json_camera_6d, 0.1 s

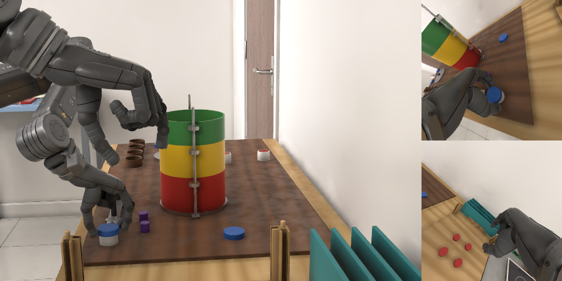R -87 7 634, 27 92 29, 93 -32 18, 28, tips 15 17 124, 15 77 126, 7 44 74, -10 40 66, -22 39 59. L -200 169 1062, 2 96 26, -82 17 -55, 47, tips 14 -15 124, 24 -77 126, 6 -78 126, -10 -42 57, -22 -41 52. Base. Camera 456, -2 -97 -24
{"right": {"position": [-0.087, 0.007, 0.634], "rotation": [-0.256, -0.224, 0.940, 0.929, -0.325, 0.176], "gripper": 0.028, "thumb": [0.015, 0.017, 0.124], "index": [0.015, 0.077, 0.126], "middle": [0.007, 0.044, 0.074], "ring": [-0.010, 0.040, 0.066], "little": [-0.022, 0.039, 0.059]}, "left": {"position": [-0.200, 0.169, 1.062], "rotation": [0.572, 0.205, -0.794, -0.820, 0.168, -0.547], "gripper": 0.047, "thumb": [0.014, -0.015, 0.124], "index": [0.024, -0.077, 0.126], "middle": [0.006, -0.078, 0.126], "ring": [-0.010, -0.042, 0.057], "little": [-0.022, -0.041, 0.052]}, "base": [0.000, 0.000, 0.000]}

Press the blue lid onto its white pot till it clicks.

{"right": {"position": [-0.087, 0.007, 0.634], "rotation": [-0.256, -0.223, 0.941, 0.929, -0.325, 0.176], "gripper": 0.028, "thumb": [0.015, 0.017, 0.124], "index": [0.015, 0.077, 0.126], "middle": [0.007, 0.044, 0.074], "ring": [-0.010, 0.040, 0.066], "little": [-0.021, 0.039, 0.059]}, "left": {"position": [-0.200, 0.169, 1.062], "rotation": [0.572, 0.205, -0.795, -0.820, 0.168, -0.547], "gripper": 0.051, "thumb": [0.015, -0.014, 0.124], "index": [0.024, -0.080, 0.126], "middle": [0.006, -0.080, 0.126], "ring": [-0.010, -0.040, 0.062], "little": [-0.022, -0.041, 0.055]}, "base": [0.000, 0.000, 0.000]}
